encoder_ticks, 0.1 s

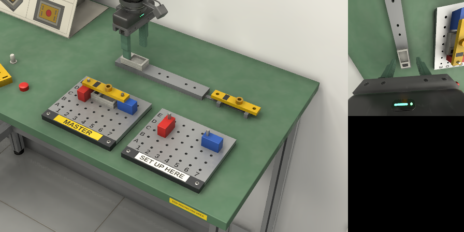R joints -26 55 56 0 70 -86, 667 222 974, 0 -1 -100, -93 -37 1, 56. Torso joints 500. Base. Camera 96 -817 1836, 41 61 -68, 84 -54 2
1753,2670,2681,2046,2844,1075,56,500,0,0,2048

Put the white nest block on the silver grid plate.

1746,2686,2671,2051,2832,1031,56,500,0,0,2048
